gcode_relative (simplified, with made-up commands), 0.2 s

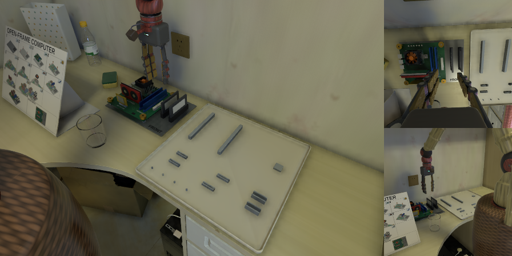R 658 -86 957, 0 -1 -100, -34 -94 1, 52. Base. Camera -2 -407 1379, 70 21 -68, 29 -96 0

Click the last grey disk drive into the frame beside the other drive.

G91 G1 X-2.9 Y30.8 Z6.2 A-0.1 B0.1 C-0.1 S87.5
